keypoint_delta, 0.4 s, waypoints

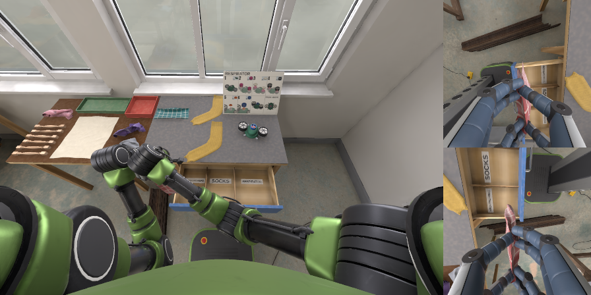R -228 638 269, 1 99 -10, 9 -10 -99, 0, tips 0 -12 144, 12 0 145, -12 1 145. L -314 638 272, -2 99 -10, 24 10 97, 0, tips 0 11 143, 12 2 146, -12 -1 145. Base. Head 0 57. Camera 1651, 0 84 54, 100 0 0

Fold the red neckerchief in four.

R497502504501499499501499499t500518491i500486493m500487493 L497502504502501504500500495t500484492i500513492m500512493 B563547500
